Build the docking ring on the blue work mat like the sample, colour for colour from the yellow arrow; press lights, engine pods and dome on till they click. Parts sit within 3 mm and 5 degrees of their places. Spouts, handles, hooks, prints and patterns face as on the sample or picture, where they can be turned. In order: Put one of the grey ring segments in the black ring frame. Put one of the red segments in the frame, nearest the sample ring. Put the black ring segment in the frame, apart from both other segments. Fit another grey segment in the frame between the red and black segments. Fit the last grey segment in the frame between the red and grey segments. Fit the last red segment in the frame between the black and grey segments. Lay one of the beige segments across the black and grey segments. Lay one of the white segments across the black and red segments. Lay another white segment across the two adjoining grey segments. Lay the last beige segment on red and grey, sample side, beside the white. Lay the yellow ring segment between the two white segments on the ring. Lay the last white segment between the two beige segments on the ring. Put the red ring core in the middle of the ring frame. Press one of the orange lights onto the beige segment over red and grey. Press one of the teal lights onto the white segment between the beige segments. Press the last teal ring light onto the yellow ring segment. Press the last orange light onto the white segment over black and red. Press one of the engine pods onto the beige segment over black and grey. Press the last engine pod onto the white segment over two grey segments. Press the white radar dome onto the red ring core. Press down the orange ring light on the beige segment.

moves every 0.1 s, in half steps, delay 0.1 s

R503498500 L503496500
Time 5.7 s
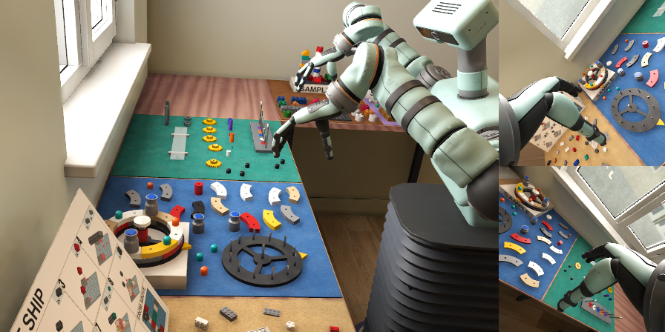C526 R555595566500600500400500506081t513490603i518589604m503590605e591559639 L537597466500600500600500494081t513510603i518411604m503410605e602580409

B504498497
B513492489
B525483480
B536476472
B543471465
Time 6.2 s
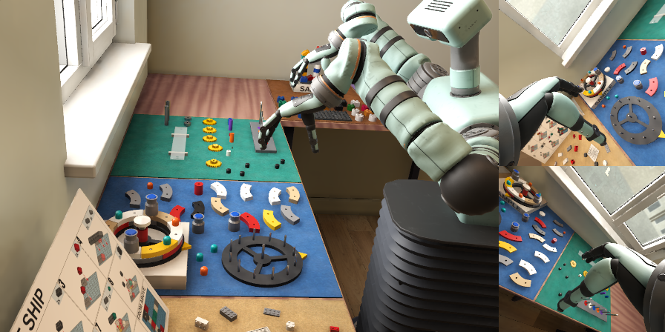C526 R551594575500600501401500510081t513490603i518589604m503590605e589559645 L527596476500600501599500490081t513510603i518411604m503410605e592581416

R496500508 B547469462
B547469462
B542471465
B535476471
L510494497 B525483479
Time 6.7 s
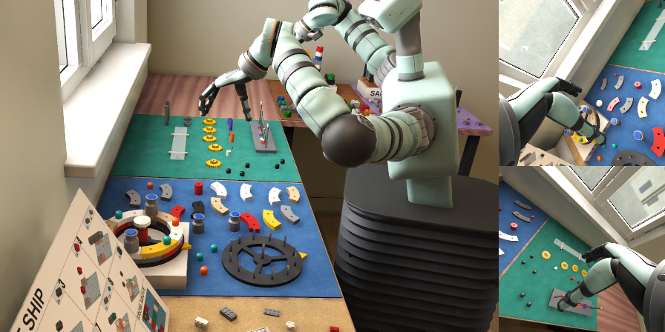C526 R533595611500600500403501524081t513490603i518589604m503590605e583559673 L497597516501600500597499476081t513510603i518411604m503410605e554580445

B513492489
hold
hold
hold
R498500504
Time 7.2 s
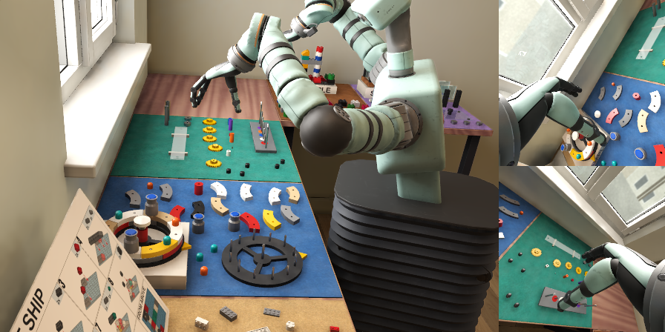C526 R532594617500600500404500526081t513490603i518589604m503590605e582559681 L493596523500600500596500474081t513510603i518411604m503410605e544580455

hold
hold
hold
hold
hold
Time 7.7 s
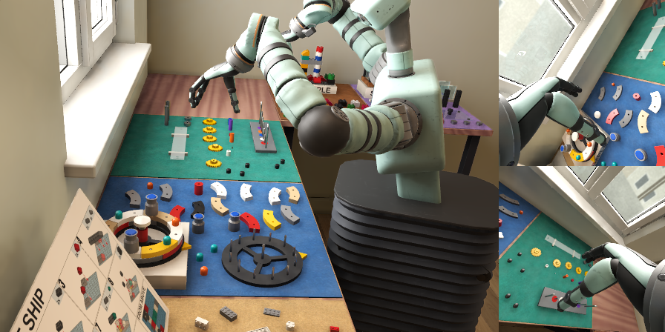C526 R531595618500600500404500527081t513490603i518589604m503590605e582559681 L492597524500600500596500474081t513510603i518411604m503410605e544580455

hold
Le489512505
Le477532509
Re498502501 Le471544514
Le467550519
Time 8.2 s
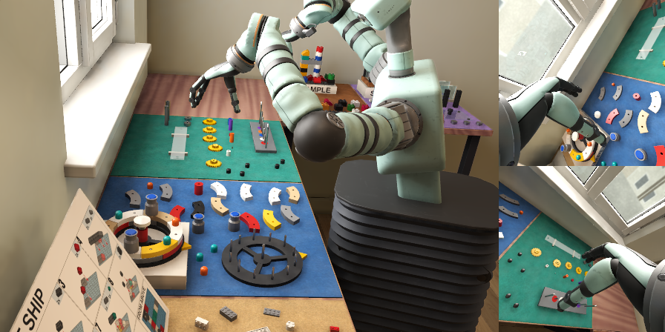C526 R531595618500600500404500527081t513490603i518589604m503590605e582559681 L492596524500600500596500473081t513510603i518411604m503410605e542583456

Le468550521
hold
hold
hold
L489514505500494500500t500499500i500501500m500501500
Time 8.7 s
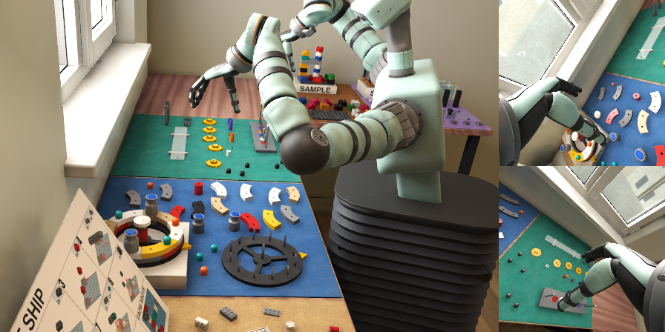C526 R531595618500600500404500527081t513490603i518589604m503590605e582559681 L492597524500600500596500474081t513510603i518411604m503410605e537592458

L471536508500488500500t500494501i500506501m500507500e480532517
L455556513500482500500t500489501i500511501m500512500e473546524
L443570517498476501500t500485501i500514501m500512500e469554532
L439576517498474501500t500487500i500512500m500512500e468558541
L439576517500474503500t500489500i500511500m500512500
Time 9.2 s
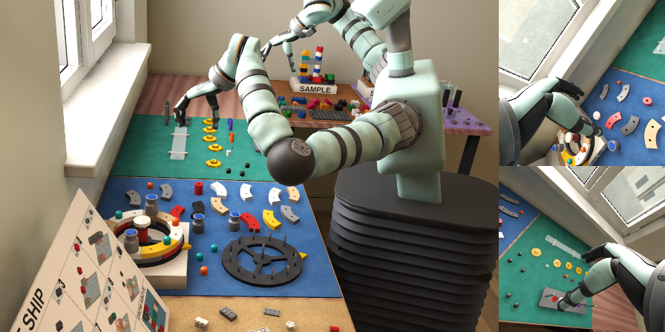C526 R531595618500600500404500527081t513490603i518589604m503590605e582559681 L480611527501600500599499489061t513497605i518424606m504423605e532600463

L439578517500474503500t500489500i500510500m500512500
L436580517500474503500t500494500i500505500m500505500
L436580517500474503500t500496500i500504500m500504500
L437580519500474503500i500503500
L437580519500474503500t501489498i500509498m500505499
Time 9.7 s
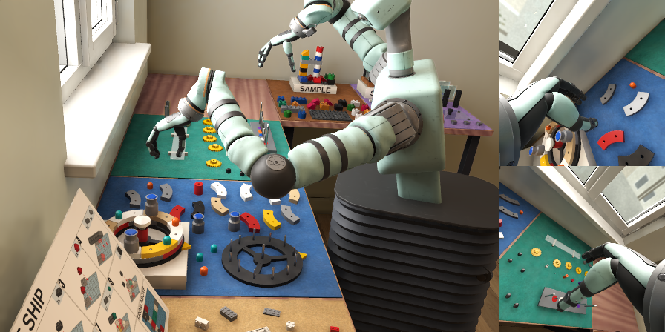C526 R531595618500600500404500527081t513490603i518589604m503590605e582559681 L462634532501600500599499514039t513486605i518435606m504435605e525614475

L437578519500474503500t500499500i500502500m500501500
L440576516500474503500i500498500
L445572515500476503500
L458556511500482503500
L477538506500490503500
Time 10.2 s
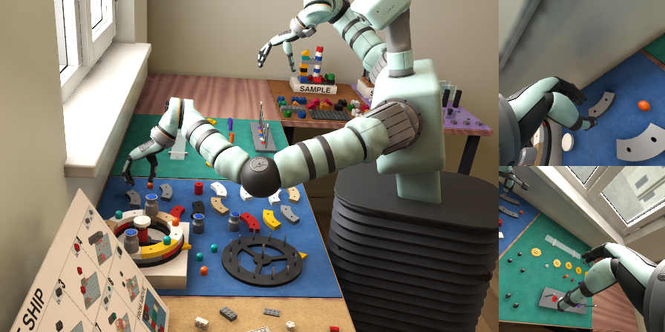C526 R531595618500600500404500527081t513490603i518589604m503590605e582559681 L445656536501600499593499537035t513484605i518437605m504437605e521623492

L490518503
L498504501501498502500
L502498499
hold
hold
hold
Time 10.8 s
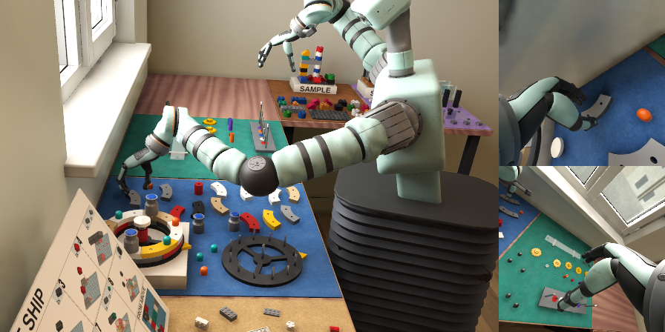C526 R531595618500600500404500527081t513490603i518589604m503590605e582559681 L443660537500600500592500540036t513485605i518437605m504437605e520625496

hold
hold
L504492499
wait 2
L501512502
L501526502t500497500i500503500m500503500
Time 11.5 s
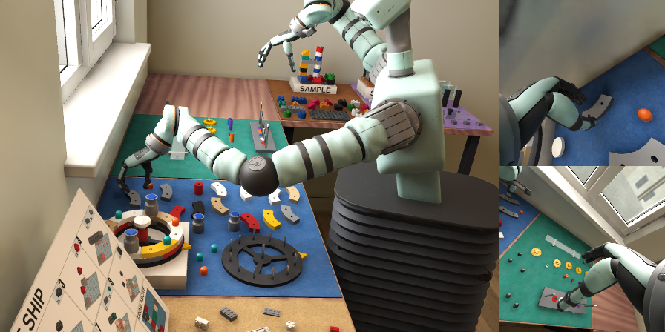C526 R531595618500600500404500527081t513490603i518589604m503590605e582559681 L443660537500600500592500540036t513485605i518437605m504437605e520625496

L500528500t500495500i500505500m500505500
L500526500t500495500m500505500
L503514500t500495500i500505500m500505500
Lt500496500i500505500m500505500
Lt500498500i500505500m500505500
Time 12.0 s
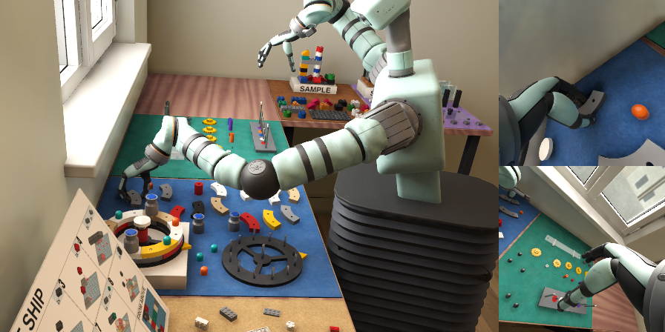C526 R531595618500600500404500527081t513490603i518589604m503590605e582559681 L442667537500600500592500540025t513479605i518442605m504442605e521627497

Lt500496499i500501499m500501499
Lt500489497i500504498m500502498
Lt501483495i500508497m500503498
L503492500t501483495i500510497m500505498
L504474499500502500500t501485496
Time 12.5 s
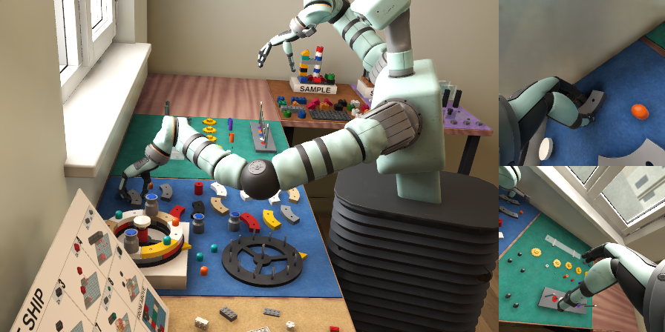C526 R531595618500600500404500527081t513490603i518589604m503590605e582559681 L442667537500600500592500540022t513477604i518444605m504443605e521627497

L506454495
L516440488500506500500
L529434479500512500500
L546444464500520500500
L561458451500528500500
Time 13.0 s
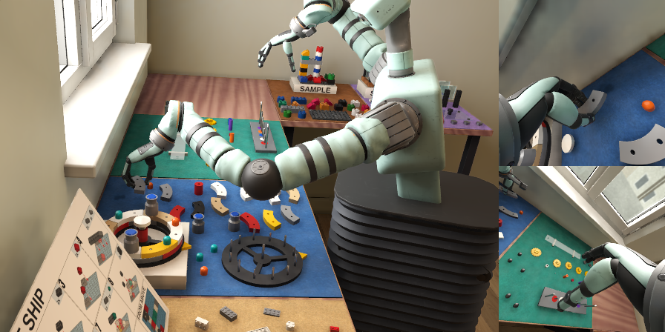C526 R531595618500600500404500526081t513490603i518589604m503590605e582559681 L447653534500600500594501533022t513477604i518444605m504443605e521624491

L574474442499532498500
L580486437500536497500
L584494435500538497500
L582498433499536498500
L582498433499536498500
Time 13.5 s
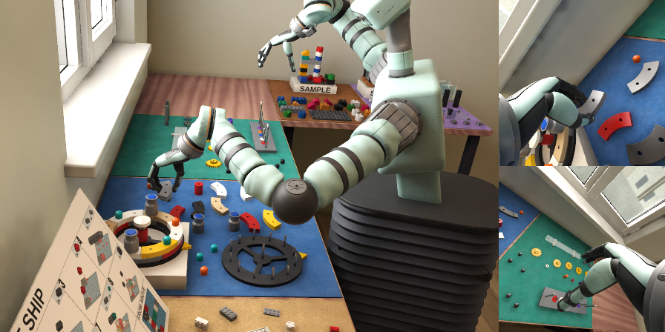C526 R531595618500600500404500526081t513490603i518589604m503590605e582559681 L467649517499600500600501501022t513477604i518444605m504443605e536621464

L584498435500538497500
L585498436500538497500
L583496437500538497500
L581496439502538499500e603490458
L583498437500538500500e605534471
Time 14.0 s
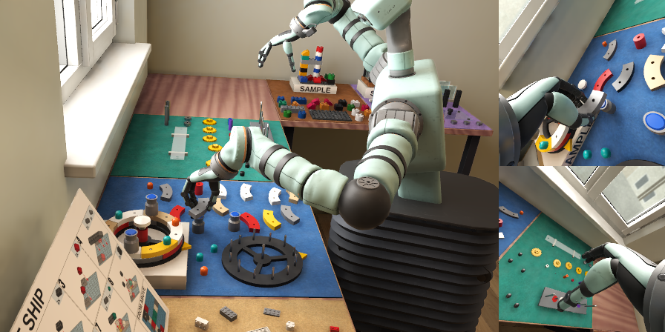C526 R531595618500600500404500526081t513490603i518589604m503590605e582559681 L490649499500600500594500466022t513477604i518444605m504443605e563608442

L582498433499536498500e604542479
L582498433499536498500e599540490
L582496433499538498500t502485496i499510498m500506499e596536497
L584496435499538498500
L584498435499536498500
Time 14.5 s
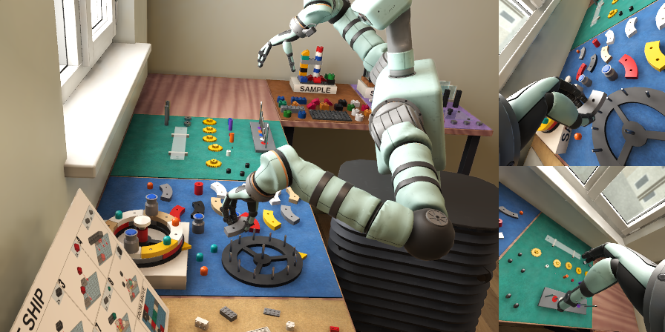C526 R531595618500600500404500526081t513490603i518589604m503590605e582559681 L512649481500600500576500435021t513477604i518444605m503443605e593618437

L582498436499536498500
L579506438499536498500
L569516445499532498500
L546526464499520498500
L523530484499508498500
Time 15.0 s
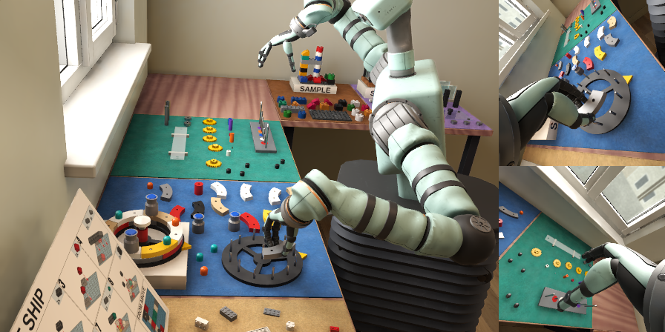C526 R531595618500600500404500526081t513490603i518589604m503590605e582559681 L532652466499600500552500415021t513478604i518444605m503444606e612621440

L508520494
L503508498500502500500
L503500500
hold
hold
hold
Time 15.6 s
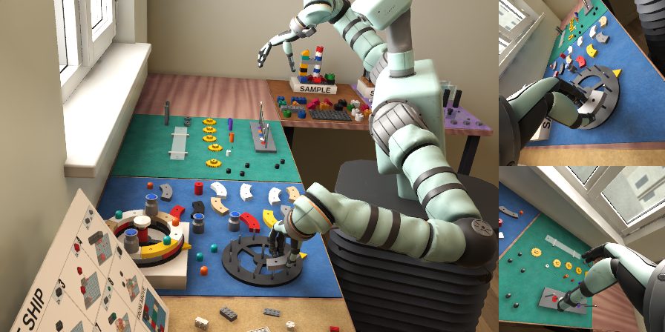C526 R531595618500600500404500526081t513490603i518589604m503590605e582559681 L534656464500600500550500413021t513478604i518444605m503444606e615624441

hold
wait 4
L500498503501504502500
L497498502502508503500
L498498501
L503500500
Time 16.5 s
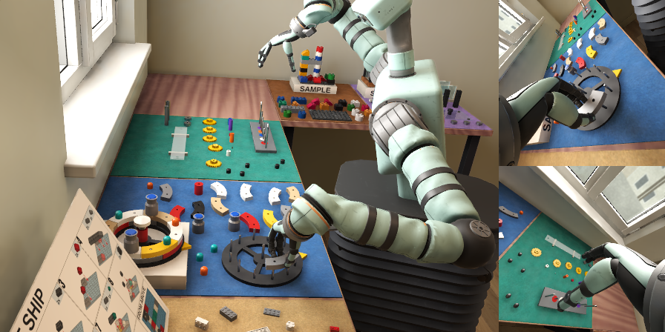C526 R531595618500600500404500527081t513490603i518589604m503590605e582559681 L533656464498600501547501412021t513478604i518444605m503444606e614624441

L503502500
L501502502
L501504502
L503504500
Le498512504
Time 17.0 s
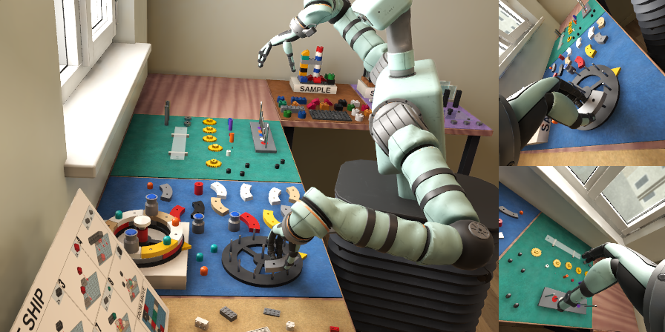C526 R531595618500600500404500527081t513490603i518589604m503590605e582559681 L533658464498600501547501412021t513478604i518444605m503444606e614625442

hold
hold
L503502500501502502500
L503506500
L503504500501502502500
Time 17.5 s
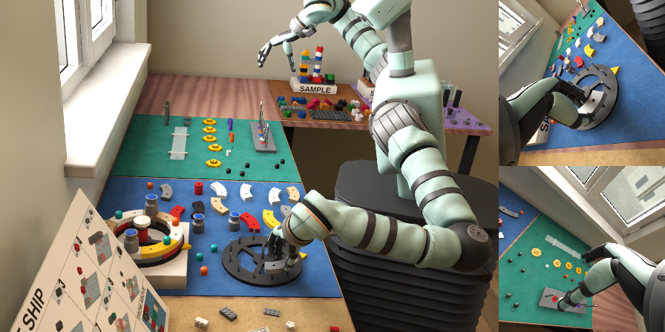C526 R531595618500600500404500527081t513490603i518589604m503590605e582559681 L533659464498600502546502411021t513478604i518444605m503444606e614627442

L503504500
L503504500t500485496m500506498
L501504502
hold
hold
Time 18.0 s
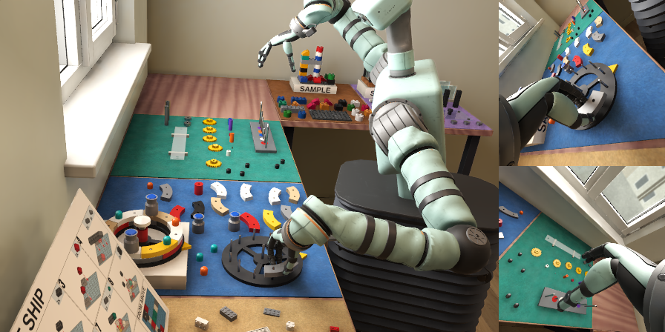C526 R531595618500600500404500527081t513490603i518589604m503590605e582559681 L533661464497600502545503411021t513478604i518444605m503444606e614629443

hold
L503510500
L503522500t501488497i500507498m501504498
L503516500t500496499i500502499m500502499
L503504500t500501500i500499500m500499500
Lt500501500i500499500
